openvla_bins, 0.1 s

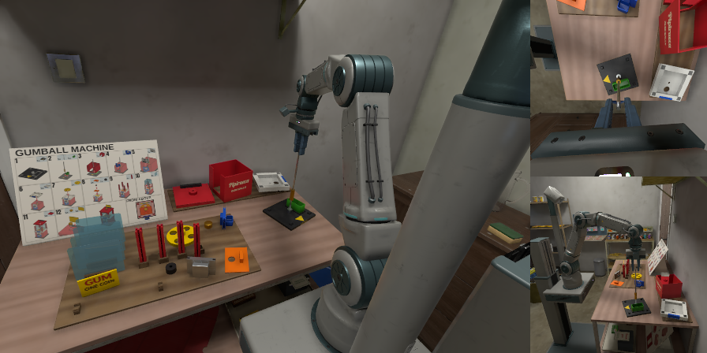R 126 -97 947, -9 89 45, -52 -43 74, 20. Base. Camera 615, 9 -89 -45

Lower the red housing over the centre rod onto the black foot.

128 125 126 128 128 128 47 128 128 128
